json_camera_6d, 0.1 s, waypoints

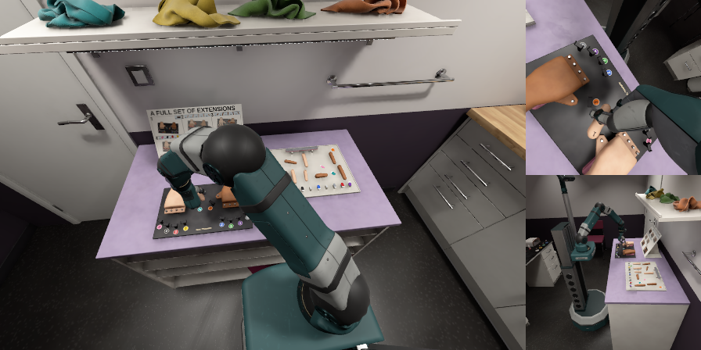R -268 86 797, -20 5 98, 26 97 1, 0, tips 51 42 119, 21 50 122, 5 41 64. Base. Head -9 52. Camera 781, 0 -62 -78
{"arm": {"position": [-0.268, 0.086, 0.797], "rotation": [0.944, -0.257, 0.207, 0.261, 0.965, 0.008], "gripper": 0.000, "thumb": [0.051, 0.042, 0.119], "index": [0.021, 0.050, 0.122], "middle": [0.005, 0.041, 0.064]}, "base": [0.000, 0.000, 0.000], "head": [-0.150, 0.902]}

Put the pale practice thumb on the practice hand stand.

{"arm": {"position": [-0.289, 0.096, 0.795], "rotation": [0.872, -0.383, 0.306, 0.389, 0.920, 0.044], "gripper": 0.000, "thumb": [0.046, 0.045, 0.120], "index": [0.021, 0.048, 0.121], "middle": [0.005, 0.041, 0.064]}, "base": [0.000, 0.000, 0.000], "head": [-0.148, 0.901]}
